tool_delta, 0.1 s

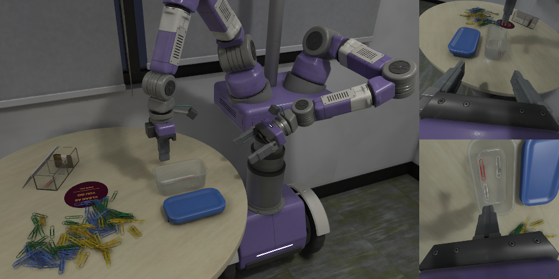R -134 581 901, -1 100 0, 41 0 -91, 0. L 109 595 956, -84 42 -34, -37 0 93, 94. Camera 690, 0 50 86, 100 0 0

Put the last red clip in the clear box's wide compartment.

R521511501500500509502 L500500500
